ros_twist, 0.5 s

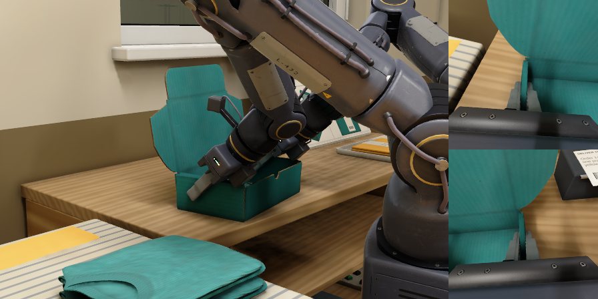R 484 -80 46, 73 3 -69, 4 -100 0, 8. L 475 139 40, 72 3 -70, 4 -100 0, 8. Base. Camera -134 952 326, 55 -81 -20, -83 -56 1

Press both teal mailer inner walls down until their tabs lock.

right_twist: {linear: {x: 0.002, y: 0.000, z: -0.024}, angular: {x: -0.01, y: 0.00, z: 0.01}}
right_gripper: {position: 0.008}
left_twist: {linear: {x: 0.002, y: 0.000, z: -0.024}, angular: {x: 0.00, y: 0.00, z: 0.00}}
left_gripper: {position: 0.008}
cmd_vel: {linear: {x: 0.000, y: 0.000}, angular: {z: 0.000}}
